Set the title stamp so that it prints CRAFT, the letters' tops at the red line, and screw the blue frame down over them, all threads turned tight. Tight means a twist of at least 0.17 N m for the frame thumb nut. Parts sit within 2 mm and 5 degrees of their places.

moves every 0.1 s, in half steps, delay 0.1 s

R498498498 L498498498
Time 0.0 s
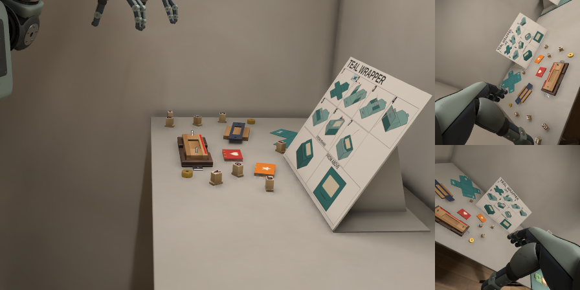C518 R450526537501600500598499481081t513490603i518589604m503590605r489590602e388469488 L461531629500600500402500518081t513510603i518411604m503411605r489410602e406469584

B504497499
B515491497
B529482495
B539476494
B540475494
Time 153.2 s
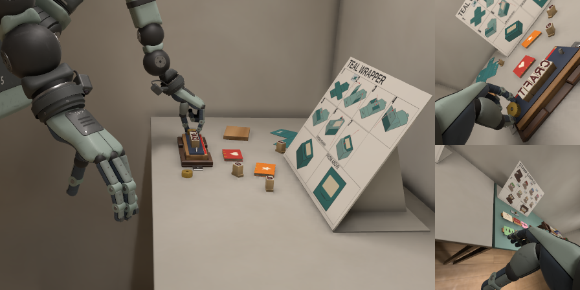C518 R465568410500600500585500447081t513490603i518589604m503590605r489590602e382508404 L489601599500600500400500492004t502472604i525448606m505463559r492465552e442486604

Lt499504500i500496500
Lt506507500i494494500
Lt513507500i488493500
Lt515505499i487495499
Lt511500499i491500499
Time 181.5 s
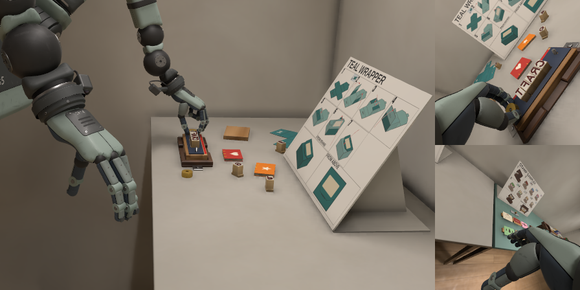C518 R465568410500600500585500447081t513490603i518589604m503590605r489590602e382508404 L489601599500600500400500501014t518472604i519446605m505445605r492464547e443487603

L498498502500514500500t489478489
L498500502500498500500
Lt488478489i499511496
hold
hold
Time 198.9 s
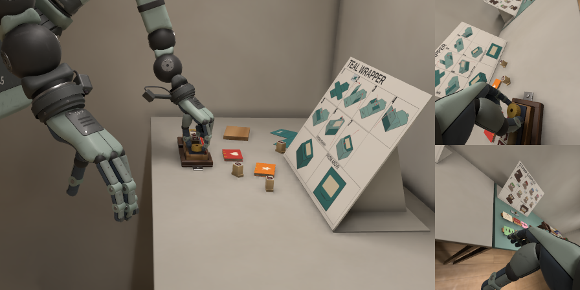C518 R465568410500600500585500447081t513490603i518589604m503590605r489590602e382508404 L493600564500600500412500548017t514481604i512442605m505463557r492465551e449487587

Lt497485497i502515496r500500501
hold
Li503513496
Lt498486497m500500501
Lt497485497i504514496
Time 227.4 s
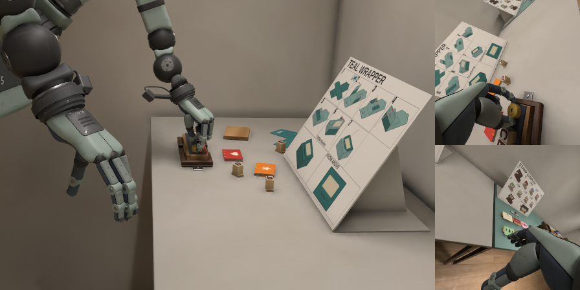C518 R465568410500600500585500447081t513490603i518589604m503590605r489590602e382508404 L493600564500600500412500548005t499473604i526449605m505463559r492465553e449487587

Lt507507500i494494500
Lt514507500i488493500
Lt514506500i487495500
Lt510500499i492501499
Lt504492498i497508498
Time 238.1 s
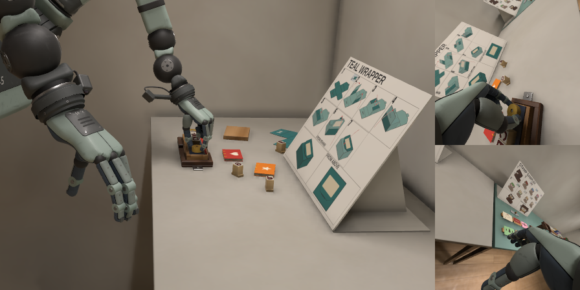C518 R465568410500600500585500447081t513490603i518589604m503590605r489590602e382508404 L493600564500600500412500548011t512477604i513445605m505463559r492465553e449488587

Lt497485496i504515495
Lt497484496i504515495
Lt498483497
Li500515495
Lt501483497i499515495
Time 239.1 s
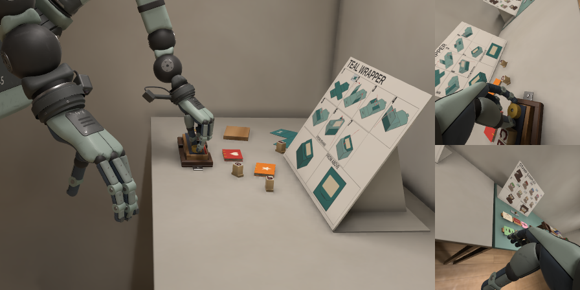C518 R465568410500600500585500447081t513490603i518589604m503590605r489590602e382508404 L493601564500600500412500548006t498475605i527449605m505463559r492465553e449487587

Lt511507500i489493500
Lt515506499i486494500
Lt512502499i490498500
Lt507495499i496505499
Lt502488498i500512498
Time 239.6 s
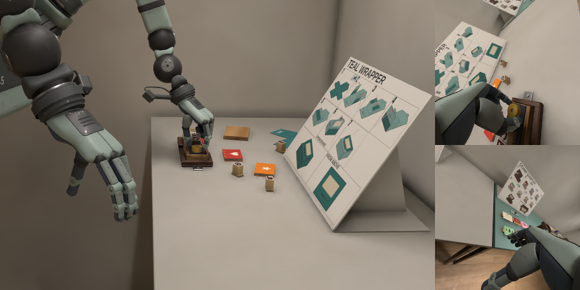C518 R465568410500600500585500447081t513490603i518589604m503590605r489590602e382508404 L493601564500600500412500548015t513480604i513442605m505463559r492465553e449488587

Lt501485497i502516497
Lt497487497i502515496
Lt497487497
Lt497486496i503514495
Lt497485496i504514495
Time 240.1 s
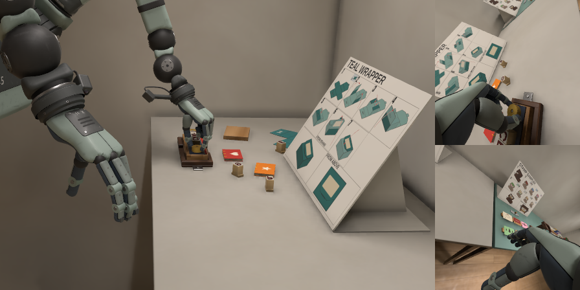C518 R465568410500600500585500447081t513490603i518589604m503590605r489590602e382508404 L493600564500600500413500548011t512477604i513446605m506463559r492465553e449487587

Lt497484496i505515495
Lt497484496
Lt498483497i501515495
Lt500483497i499515495
Li498515495
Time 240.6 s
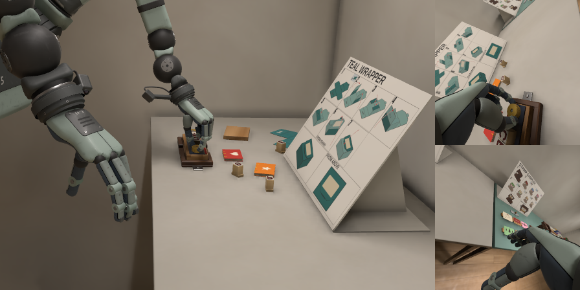C518 R465568410500600500585500447081t513490603i518589604m503590605r489590602e382508404 L493601564500600500412500548007t505475604i521448605m505463559r492465553e449488587

Lt496498500i504502500
Lt494501500i505499500
Li504498500
Lt500504500i499496500
Lt508506500i492493500
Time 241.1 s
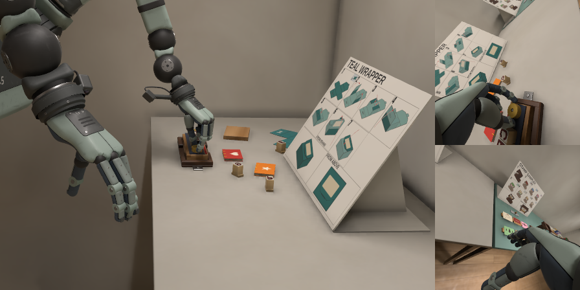C518 R465568410500600500585500447081t513490603i518589604m503590605r489590602e382508404 L493601564500600500412500548007t498475604i527448605m505463559r492465553e449488587

Lt514507500i487493500
Lt514505500i488496500
Lt509498499i493503499
Lt504490498i499510498
Lt501485497i501515497
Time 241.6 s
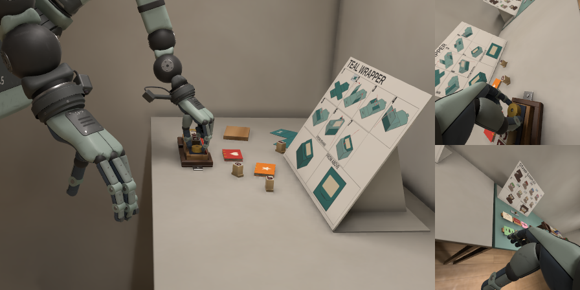C518 R465568410500600500585500447081t513490603i518589604m503590605r489590602e382508404 L493601564500600500412500548014t514480604i513443605m505463559r492465553e449488587

Lt497486497i502515497
Li502514496
Lt497487496i503514495
Lt497486496i503514495
Lt497485496i504515495
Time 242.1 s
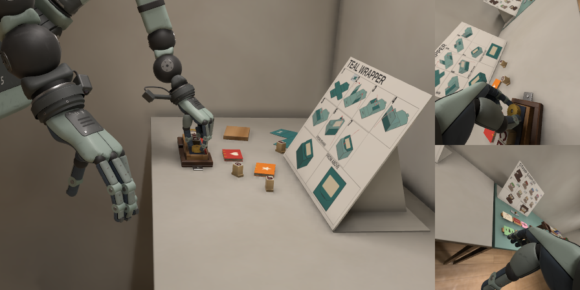C518 R465568410500600500585500447081t513490603i518589604m503590605r489590602e382508404 L493600564500600500412500548010t512477604i514446605m505463559r492465553e449487587

Lt497484496
Lt498483497i503515496
Lt499483497i500515495
Li499515495
Lt495497500i502503500
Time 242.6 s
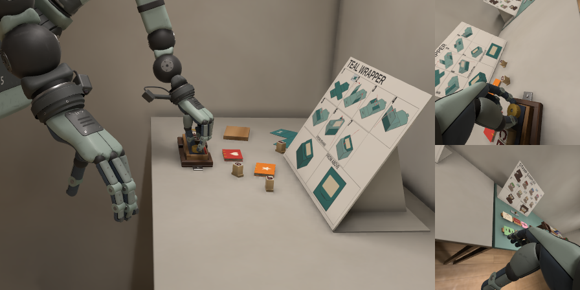C518 R464568410500600500585500447081t513490603i518589604m503590605r489590602e382508404 L493600564500600500412500548006t504474605i522449605m505463559r492465553e449487587

Lt495500500i504500500
Lt494501500i504498500
Lt498503499i501496499
Lt505506500i495494500
Lt512507500i488493500
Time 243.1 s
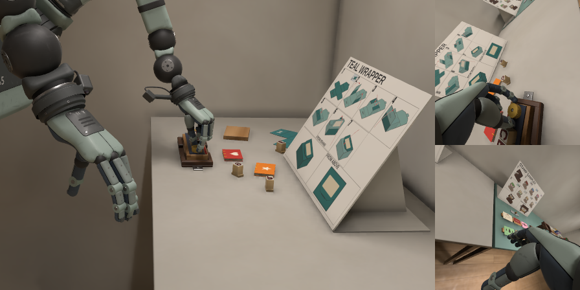C518 R465568410500600500585500447081t513490603i518589604m503590605r489590602e382508404 L493601564500600500412500548007t498475604i527448605m505463559r492465553e449488587

Lt515506500i487495500
Lt511501499i491500500
Lt506493498i497507499
Lt502486497i500513497
Lt501485497i502515496
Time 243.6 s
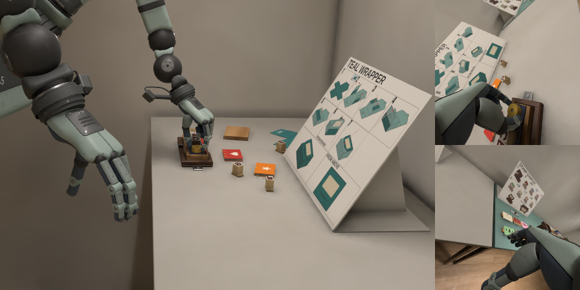C518 R465568410500600500585500447081t513490603i518589604m503590605r489590602e382508404 L493601564500600500412500548012t514478604i513444605m505463559r492465553e449488587

Lt497487497
Li503514496
Lt497487497i503515496
Lt497486496i503515495
Lt497485496i503515495
Lt497484497i502515495
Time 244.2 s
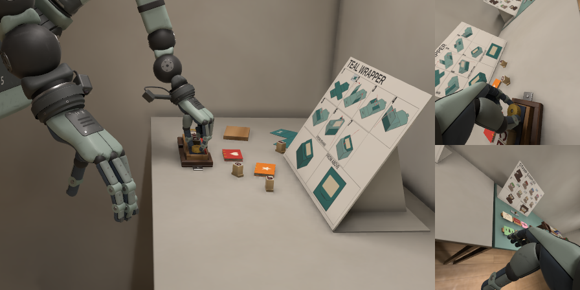C518 R465568410500600500585500447081t513490603i518589604m503590605r489590602e382508404 L493600564500600500412500548010t511477604i516446605m505463559r492465553e449487587

Lt498483497i501515495
Li500515495
Lt502484497
Lt495498500i503501500
Lt494501500i504498500
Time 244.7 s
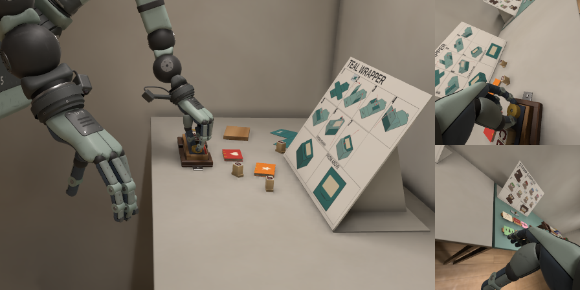C518 R464568410500600500585500447081t513490603i518589604m503590605r489590602e382508404 L493600564500600500412500548004t503473604i524451605m505463559r492465553e449487587

Lt496502499i503497500
Lt502505500i498495500
Lt509507500i491493500
Lt514507500i486494500
Lt513503500i489497500
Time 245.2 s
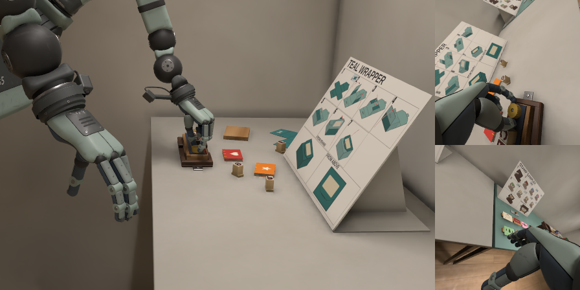C518 R465568410500600500585500447081t513490603i518589604m503590605r489590602e382508404 L493601564500600500412500548011t502477604i524445605m505463559r492465553e449488587

Lt508497499i494504500
Lt503489498i499511498
Lt501485497i502515497
Lt497487497i502515496
Lt497487497
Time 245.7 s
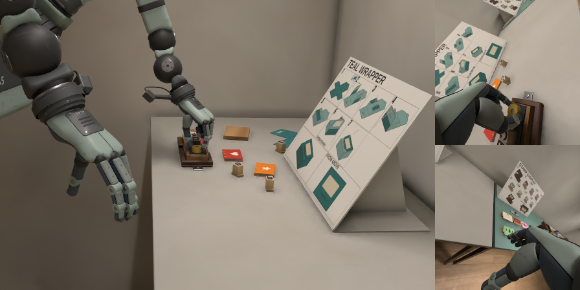C518 R465568410500600500585500447081t513490603i518589604m503590605r489590602e382508404 L493601564500600500412500548011t514477604i513445605m506463559r492465553e449488587

Lt497487496i503514495
Lt497486496
Lt497485496i504515495
Lt498484497i503515496
Lt499484497i503515495
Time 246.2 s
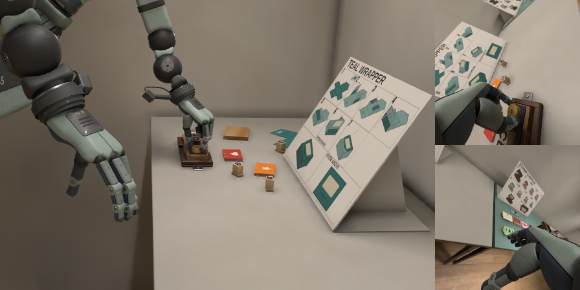C518 R465568410500600500585500447081t513490603i518589604m503590605r489590602e382508404 L493601564500600500412500548009t509476604i516446605m505463559r492465553e449488587

Lt501484497i501515495
Lt502484497i499515495
Lt497498500i503502500
Lt495501500i504500500
Lt495502500i504498500
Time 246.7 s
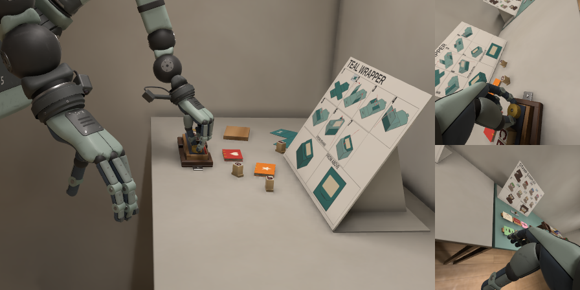C518 R465568410500600500585500447081t513490603i518589604m503590605r489590602e382508404 L493601564500600500412500548004t502473604i524450605m505463559r492465553e449487587

Lt499504500i500496500
Lt507507500i494493500
Lt514507500i488493500
Lt515505500i488495500
Lt510500499i492501499
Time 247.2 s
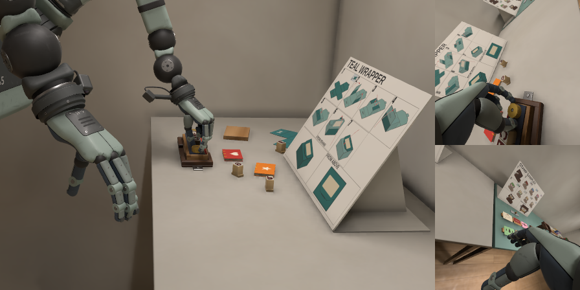C518 R465568410500600500585500447081t513490603i518589604m503590605r489590602e382508404 L493601564500600500412500548014t505479604i521443605m505463559r492465553e449488587

Lt504492498i497509498
Lt501486497i501515497
Lt497486497i502515496
hold
hold
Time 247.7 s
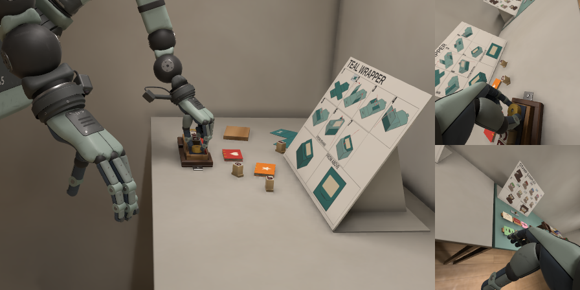C518 R465568410500600500585500447081t513490603i518589604m503590605r489590602e382508404 L493601564500600500412500548010t514477604i513446605m506463559r492465553e449488587

Lt497487497i503514496
Lt497486497i504514496
Lt497485497i504515496
Lt498484497i503515495
Lt500484497i502515495
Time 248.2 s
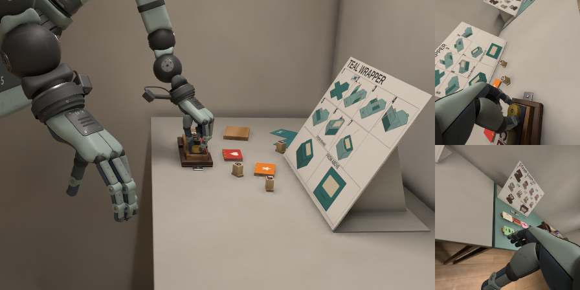C518 R465568410500600500585500447081t513490603i518589604m503590605r489590602e382508404 L493600564500600500412500548009t508476604i517447605m505463559r492465553e449487587

Lt501484497i500515495
Lt496497500i503503500
Lt496500500i503500500
Lt495502500i504498500
Lt498503500i502497500
